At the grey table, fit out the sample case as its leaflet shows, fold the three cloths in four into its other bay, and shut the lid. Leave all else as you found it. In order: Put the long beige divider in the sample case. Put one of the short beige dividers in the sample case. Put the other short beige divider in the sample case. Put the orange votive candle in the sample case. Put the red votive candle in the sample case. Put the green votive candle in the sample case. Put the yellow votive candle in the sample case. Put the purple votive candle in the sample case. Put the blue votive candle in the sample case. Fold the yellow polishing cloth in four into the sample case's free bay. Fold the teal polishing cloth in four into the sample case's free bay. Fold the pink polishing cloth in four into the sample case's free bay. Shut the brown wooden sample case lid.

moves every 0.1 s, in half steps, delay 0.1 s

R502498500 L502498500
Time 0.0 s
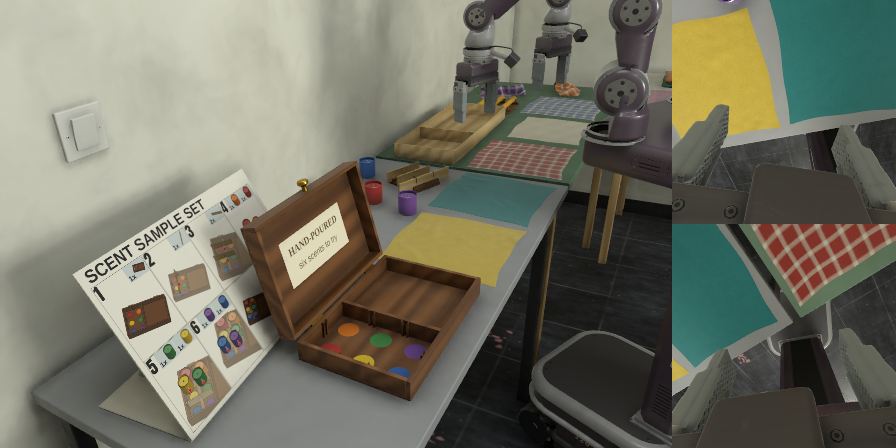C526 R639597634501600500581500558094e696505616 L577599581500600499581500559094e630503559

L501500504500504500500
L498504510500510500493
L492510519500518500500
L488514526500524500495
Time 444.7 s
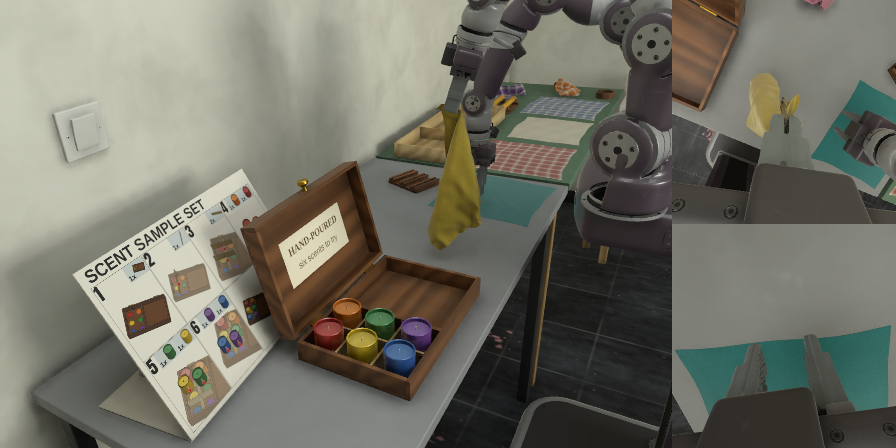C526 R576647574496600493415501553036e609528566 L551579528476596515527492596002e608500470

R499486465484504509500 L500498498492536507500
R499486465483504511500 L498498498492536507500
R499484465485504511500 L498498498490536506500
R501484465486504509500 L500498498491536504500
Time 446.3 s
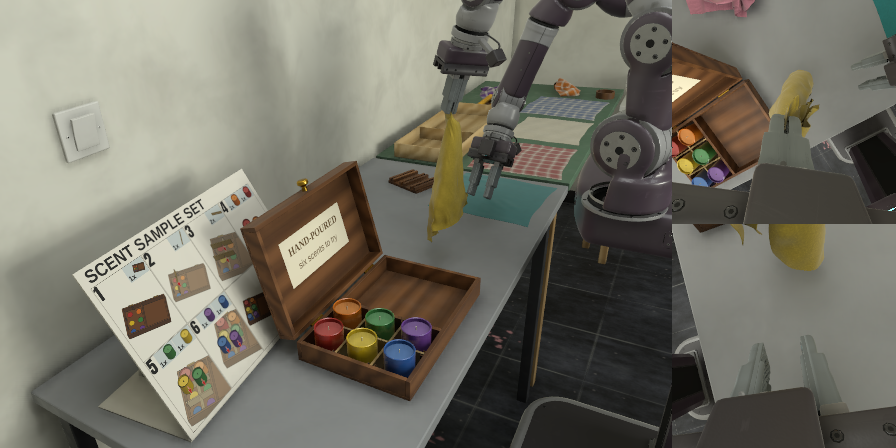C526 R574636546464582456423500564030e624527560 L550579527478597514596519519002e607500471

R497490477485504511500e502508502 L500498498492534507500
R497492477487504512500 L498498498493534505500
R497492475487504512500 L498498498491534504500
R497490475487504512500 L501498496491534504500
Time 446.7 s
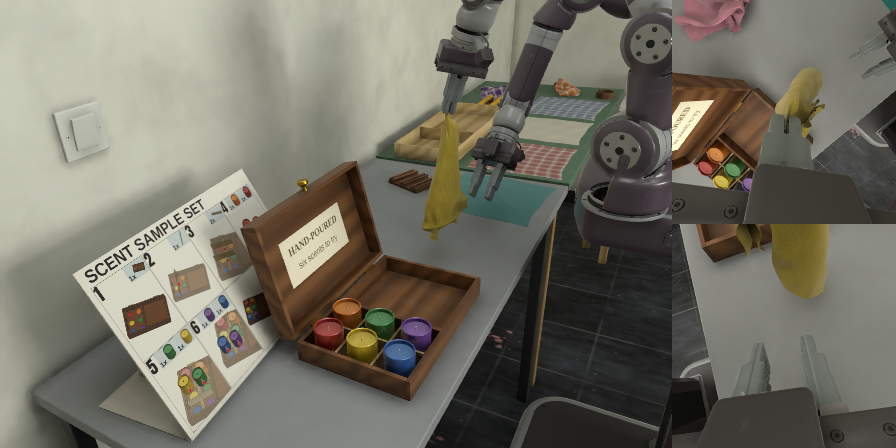C526 R573635542457575450425501566030e624528560 L549579526478597514597522496002e607500471

R497490477487506512500 L501500496491534504500
R496490479487506514500 L500500498493534505500
R497490477487504514500 L500498498493532505500
R499490477487504512500 L500498498493528505500
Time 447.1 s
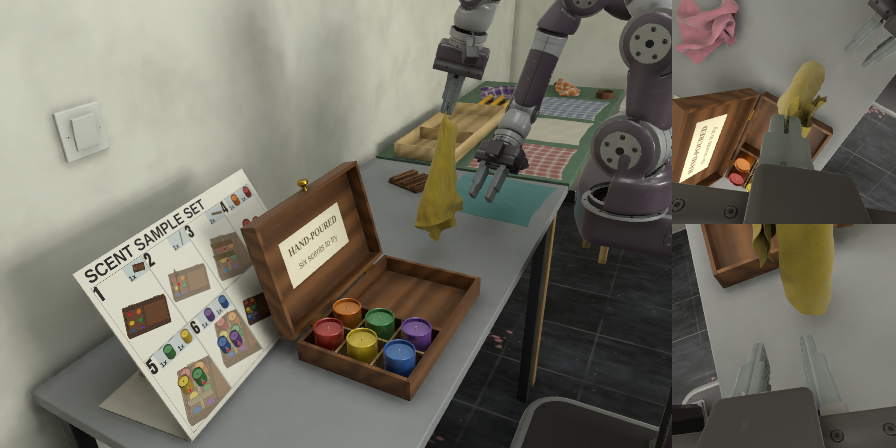C526 R572633537448565445428500569030e626531559 L549580526479597513591524467002e606500471

R498490479487504512500 L498498498495524505500
R498492481490504510500 L500498498497520503500
R499494485492502509500 L500498498497514503500
R500496492495502505500
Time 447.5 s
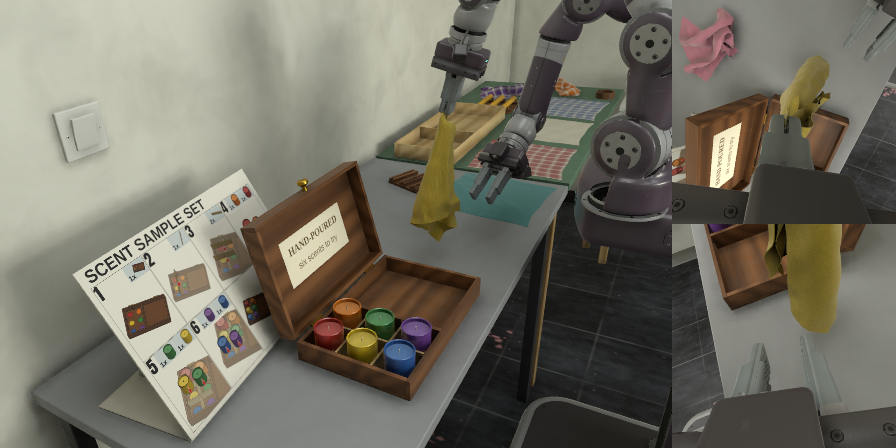C526 R571632533442557442430500571030e626533558 L549579526479597513584525452002e606500471

hold
hold
hold
hold
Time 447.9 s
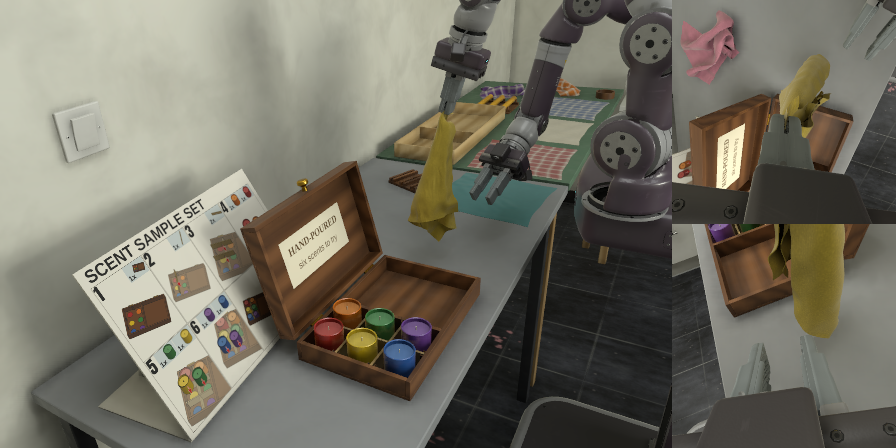C526 R571631532440555441430501571030e626534558 L549579526478597513583525450002e606500471

hold
hold
hold
hold
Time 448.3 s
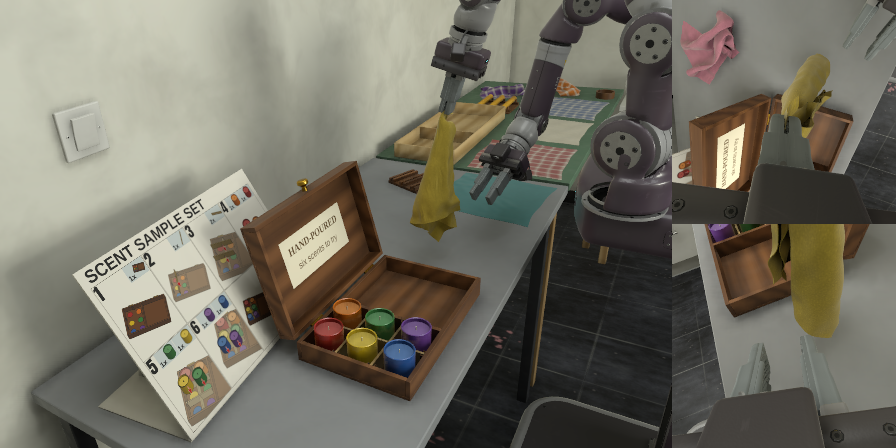C526 R571631532440555441430501571030e626534559 L549579526478597513583525451002e606500471

hold
hold
hold
hold
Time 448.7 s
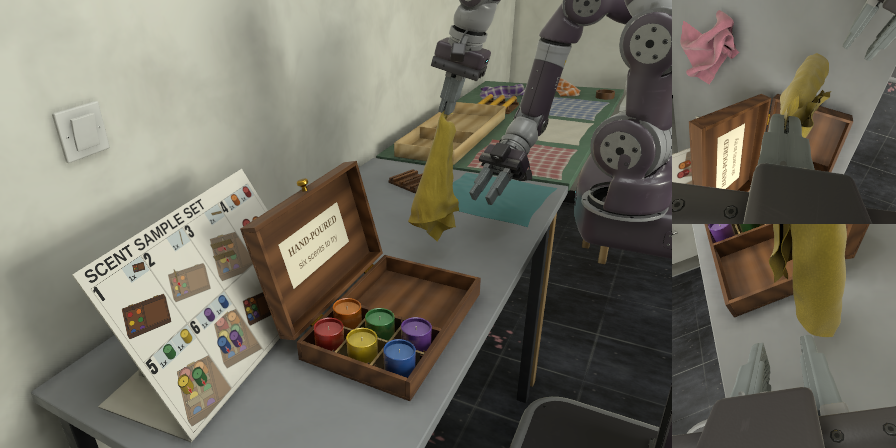C526 R571631532440555441430501571030e626534558 L549579526478597513583525451002e606500471

hold
hold
hold
hold
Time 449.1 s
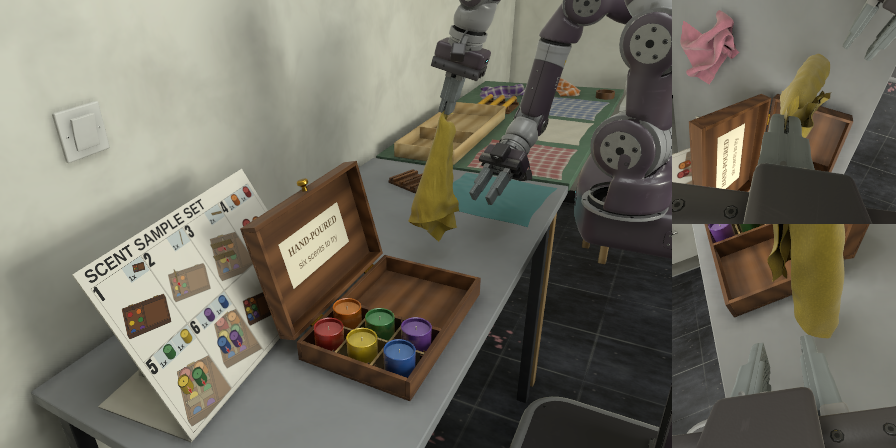C526 R571631532440555441430501571030e626534559 L549579526478597513583525451002e606500471

hold
hold
R493498486500500500497
R481498473
R473498465
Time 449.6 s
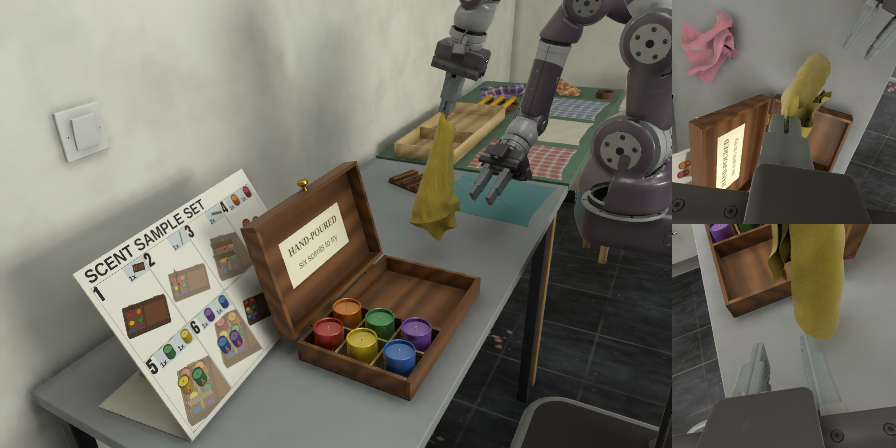C526 R570631530441555441430501571027e625534557 L549579526478597513583525451002e606500471

R469498463500500500495e495510474 Le500498500
R469498463
R473498465
R480498471
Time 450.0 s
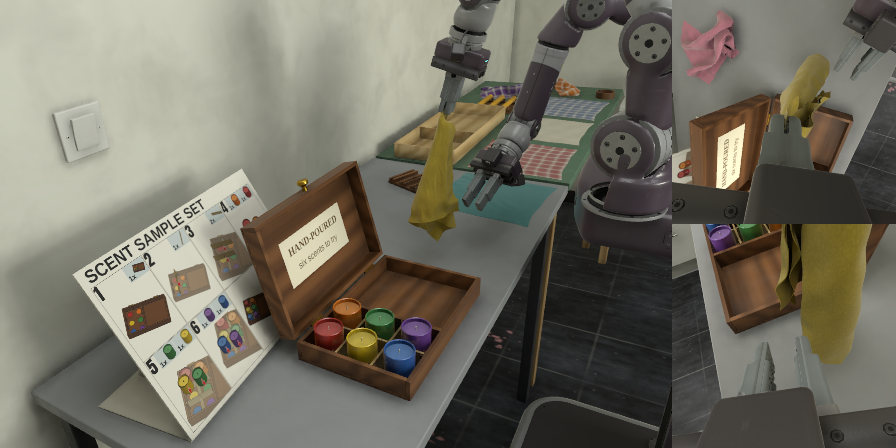C526 R563631523441555441430501571022e624536551 L549579526478597513583525451002e606500471

R484498478
hold
hold
R502498500
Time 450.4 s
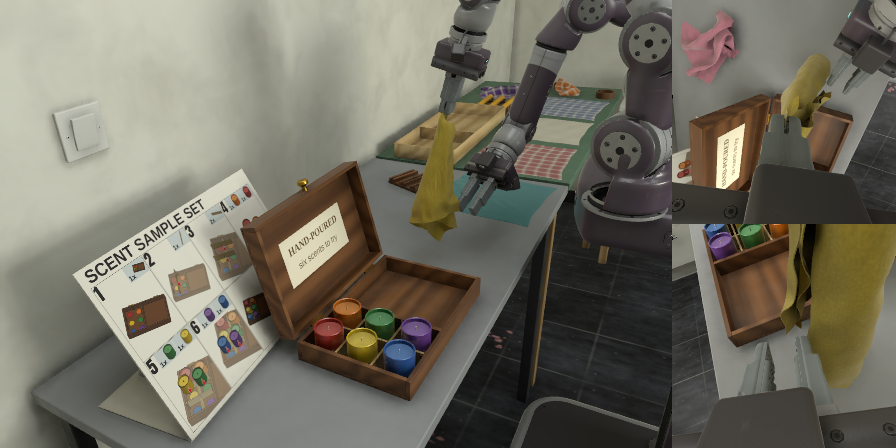C526 R560632519441555441430501571022e623536550 L549579526478597513583525451002e606500471

hold
R500498498
R498498491
R493498484
R490498481
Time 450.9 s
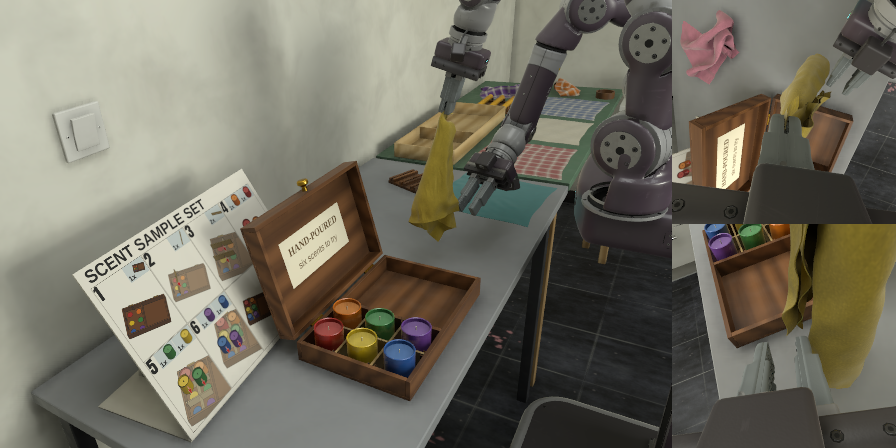C526 R560631519441555441430501571022e623536549 L549579526478597513583525451002e606500471

R488498481
R486498481e503510488 Le500500502
R483498482e503510488
R487498485e498506491
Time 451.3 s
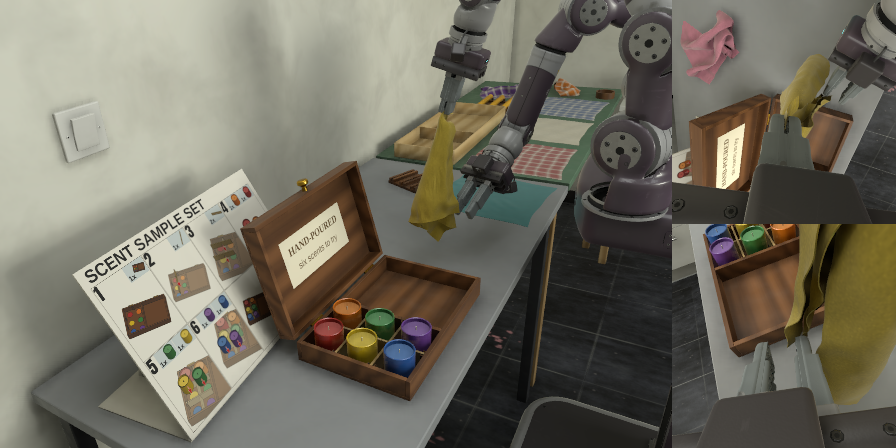C526 R557631515441555441430501571022e622537547 L549579526478597513583525451002e606499471

R490498490500500502488e495502495 L502498500
R493498494e498504498 Le498494502
R496500501500500500490
R497498505
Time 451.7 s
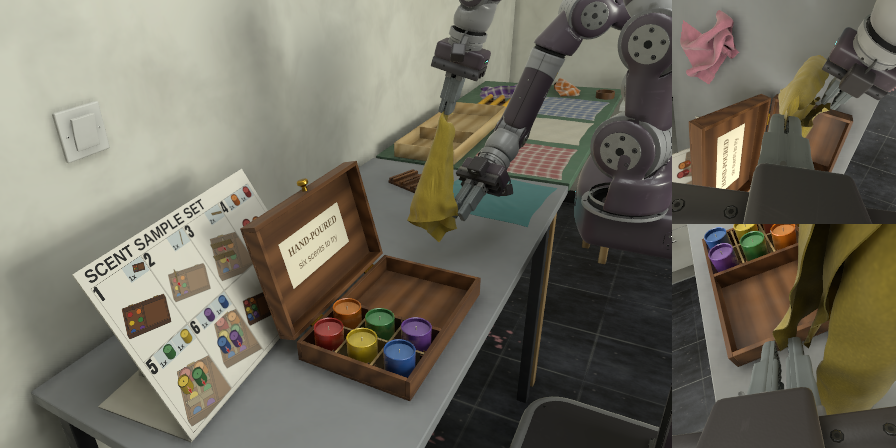C526 R554631512440555441430500571002e622539546 L549579526478597513583525451002e606499471

R499500506
hold
hold
hold
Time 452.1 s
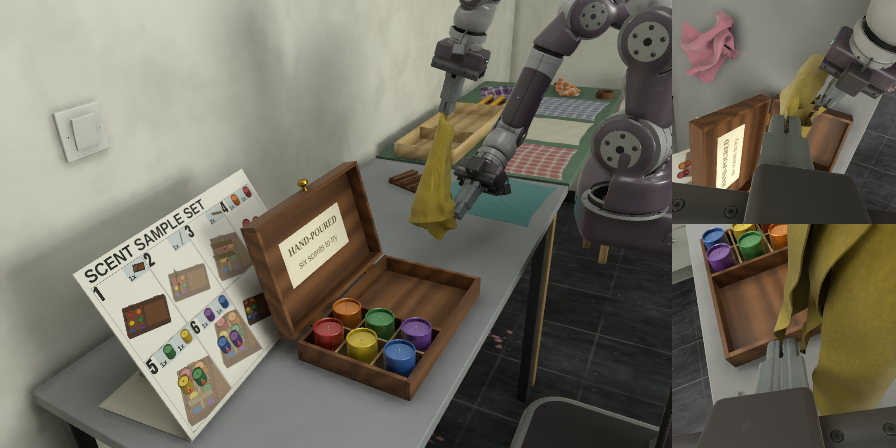C526 R553631513441555441430501571002e621539546 L549580526478597513583525451002e606499471

hold
hold
hold
hold
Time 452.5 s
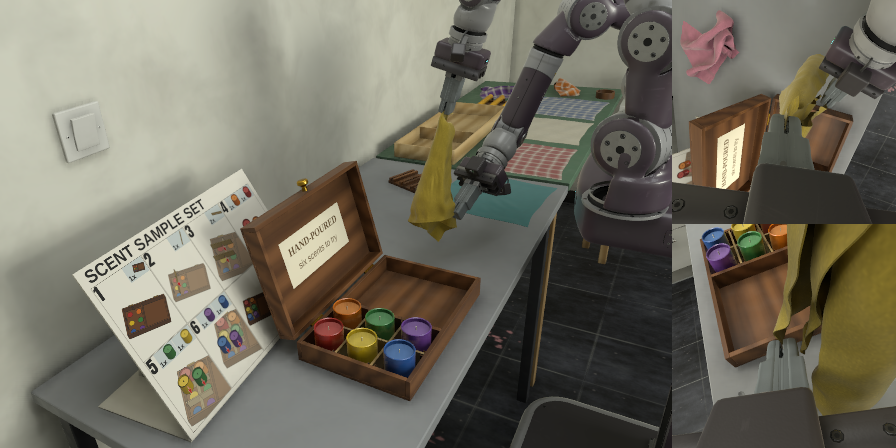C526 R553631513441555441430501571002e621539546 L549579526478597513583525451002e606499471

hold
R508496510503498497500 L501498496500502498500
R516494522508496493500 L498496489503502497500
R523490536513496488500 L495496485503502495500
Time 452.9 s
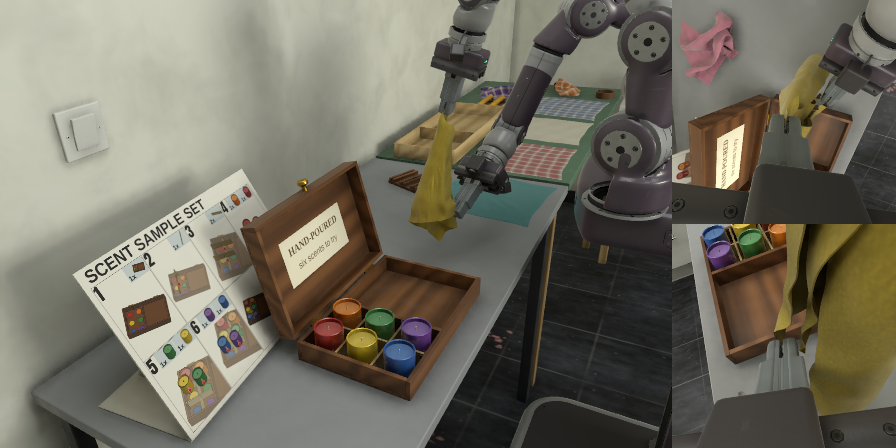C526 R554631515442557441429501571002e621538546 L548579525479597514583525450002e606499471

R528488543515494487500 L494494482504502493500
R529486547516494485500 L492496482506502493500
R531486548516494485500 L492498480506502493500
R529484545516494485500 L494500480504502493500
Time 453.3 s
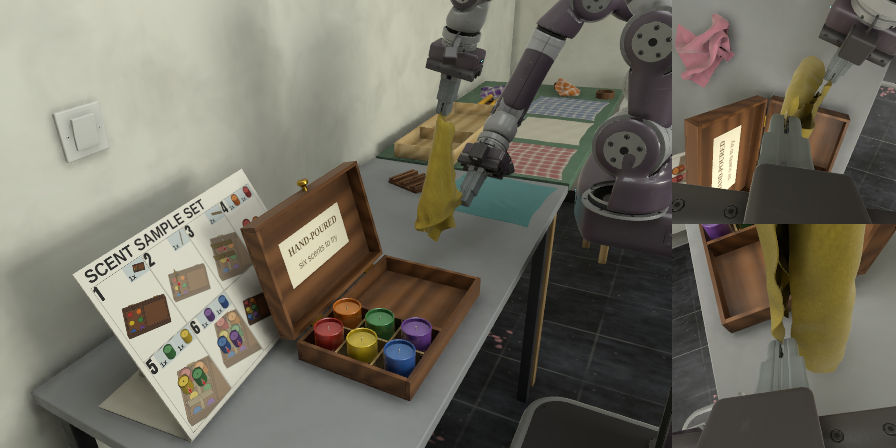C526 R561628525451569446426500568002e625529550 L546579521485597518584522450002e606499470

R529480545518492483500 L496502481504502493500
R527476545518492483500 L496504481504502493500
R525474544517494485500 L496508481506502491500
R525474544517494485500 L498510483506502491500
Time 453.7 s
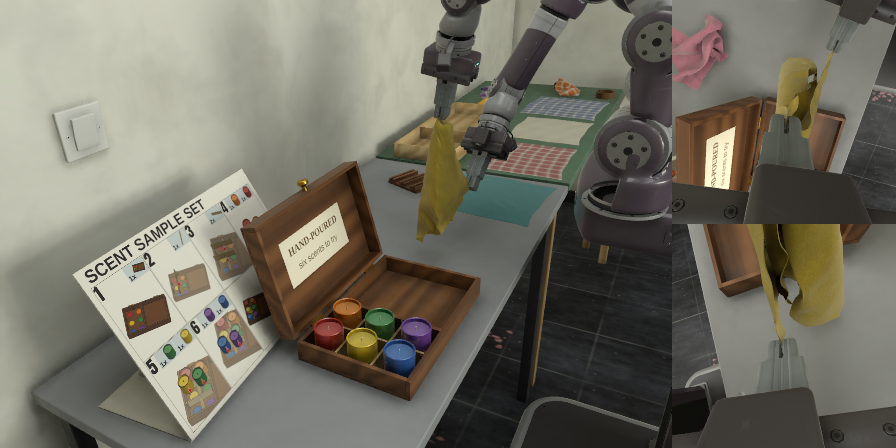C526 R566624534461579453423501564001e627521552 L545580517492597522584518449002e604499469

R523472544517492485500 L499512484504502493500
R522468542517492485500 L501514486504502493500
R520466539517494485500 L503516488504500493500
R521464537519494486500 L504520489504500493500
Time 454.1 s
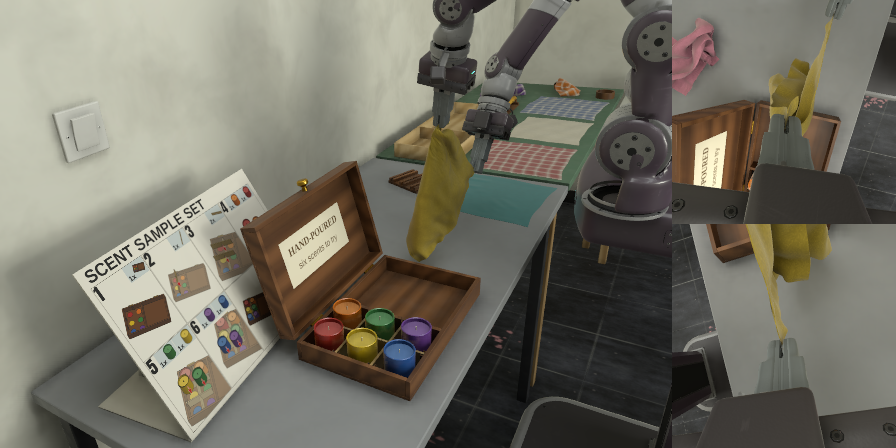C526 R570618542471587460420501560001e630515553 L545583514497597525585516449002e603499469

R519462537519494486500 L504522489506502493500
R517460534519494486500 L506522491506502491500
R514458532519492486500 L508522493506500491500
R512458529519492486500 L511524496504500493500
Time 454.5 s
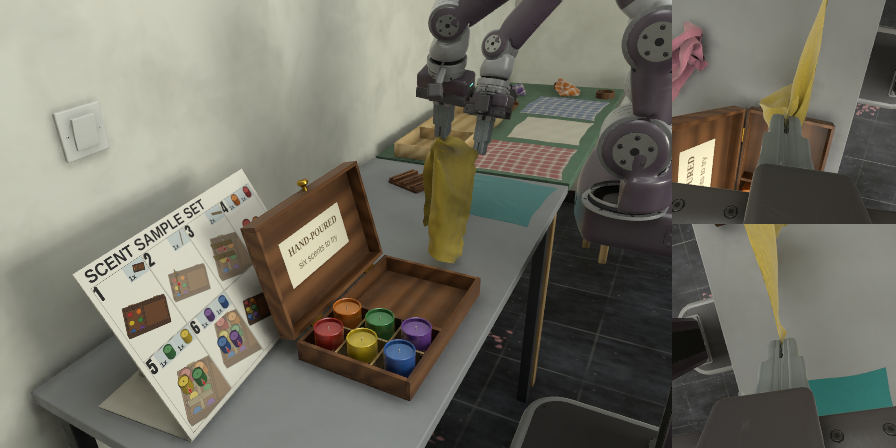C526 R573609550482595473417500556001e634508552 L546588512504596529585512449002e599500470

R510456529519494488500 L513524499504502493500
R511456527517494487500 L512524501506502493500
R509458524517494487500 L512524501506502493500
R506466518514496491500 L510520500503500495500
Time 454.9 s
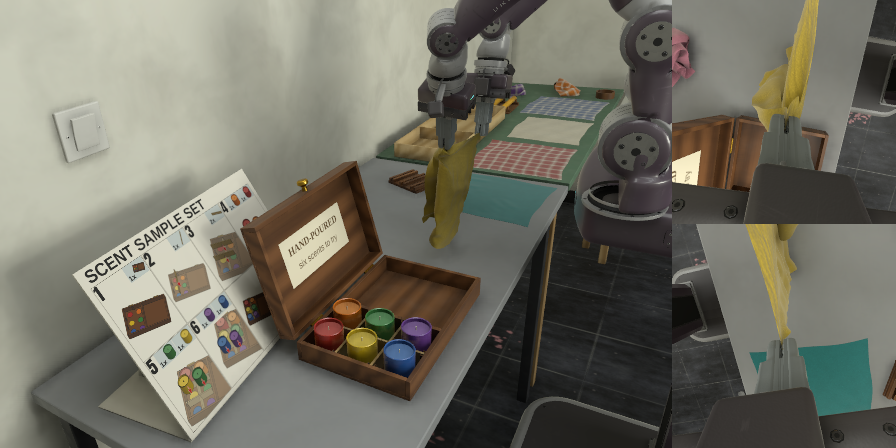C526 R575601556490598483415501553001e636506551 L548593512509594532585510449002e597501471

R505474513511496494500 L508514500503500497500
R505486507
R503494503502500498500
hold
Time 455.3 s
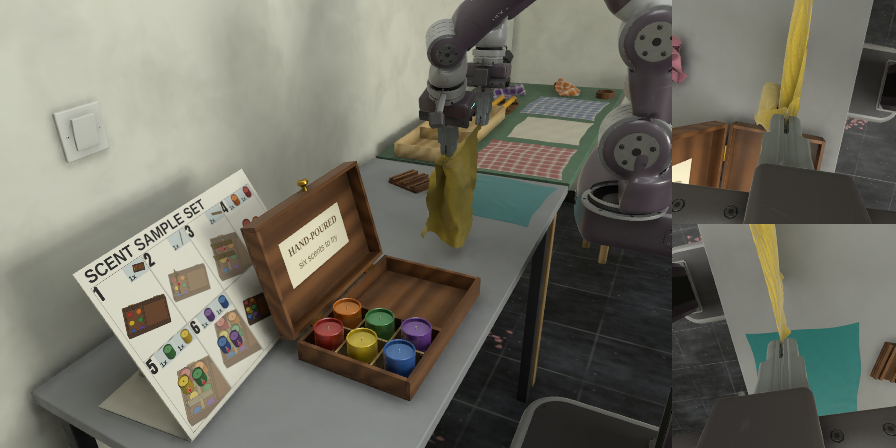C526 R576597558494599489414501551001e637505550 L549596513511594534585508449002e595502471

hold
hold
hold
hold
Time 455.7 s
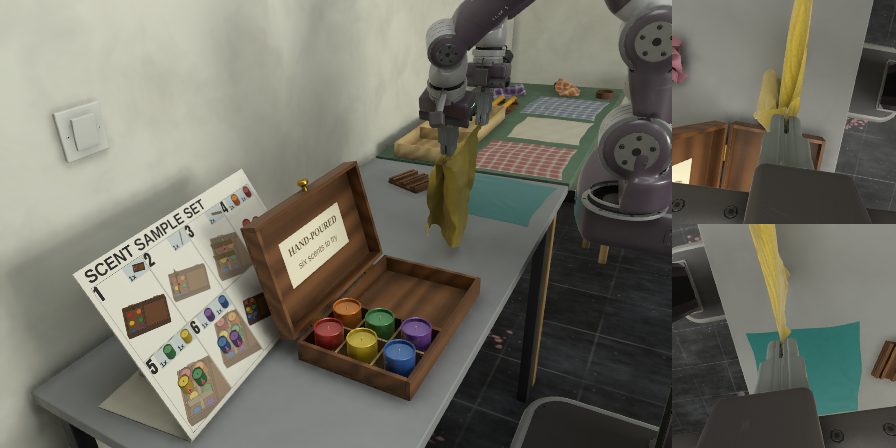C526 R576597558495599489414501552001e637505550 L549596513511594534585508449002e595502471

hold
hold
hold
hold
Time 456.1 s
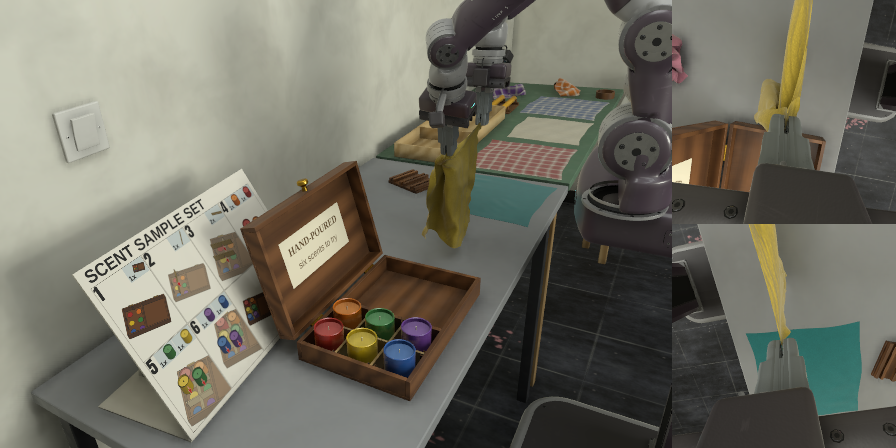C526 R576597558495599489414501552001e637505550 L549596513511594534585508449002e595502471

hold
L502500498
hold
hold
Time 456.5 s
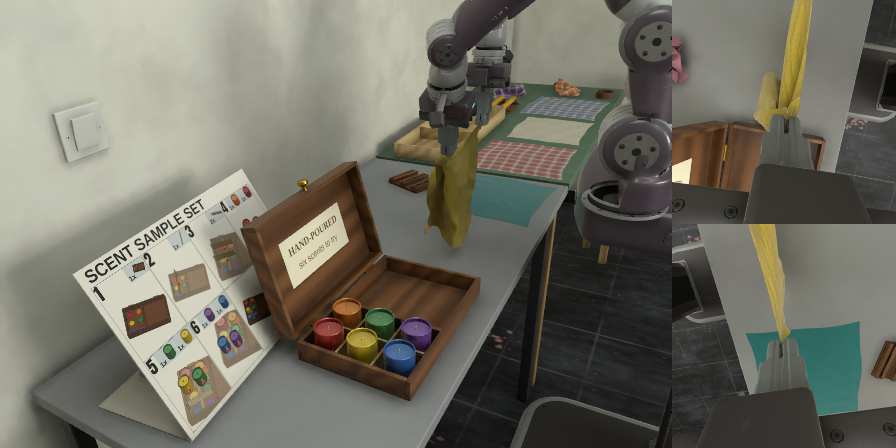C526 R576597558495599489414501552001e637505550 L549596512511594534585508449002e595502471

hold
hold
hold
hold
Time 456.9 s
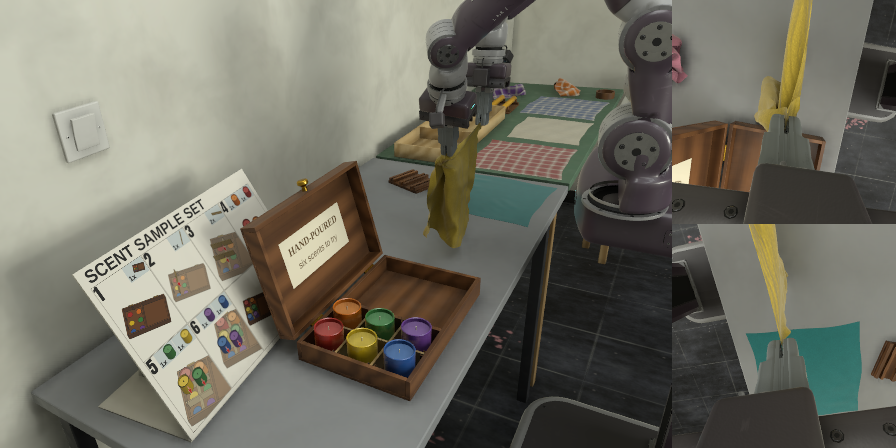C526 R576597558495599489414501552001e637505550 L549596512511594534585508449002e595502471

hold
hold
hold
hold
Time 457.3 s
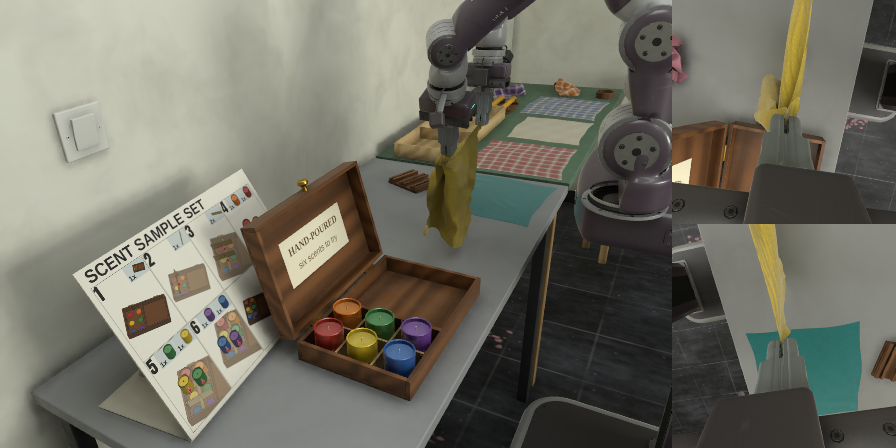C526 R576597558495599489414501552001e637505550 L549596512511594534585508449002e595502471

hold
hold
hold
hold
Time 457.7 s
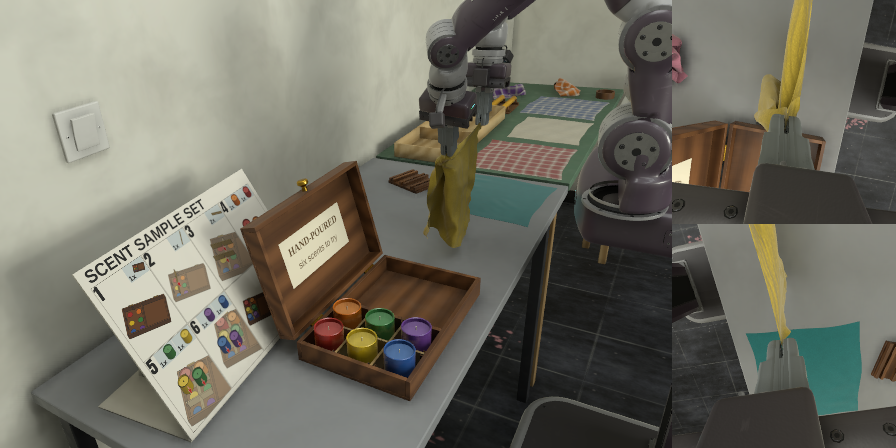C526 R576597558495599489414501552001e637505550 L549596512511594534585508449002e595502471

hold
hold
hold
hold
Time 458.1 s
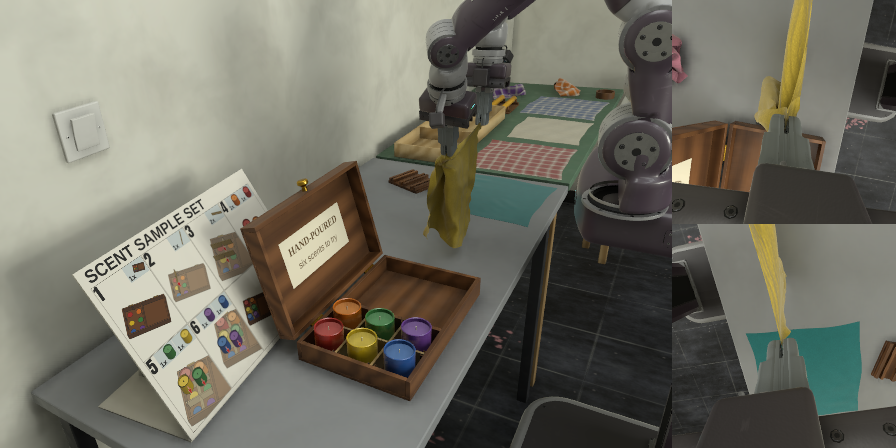C526 R576597558495599489414501552001e637505550 L549596512511594534585508449002e595502471

hold
hold
hold
R500498502 L500498502498506502500
R495498503502498502500 L495498505495512505500
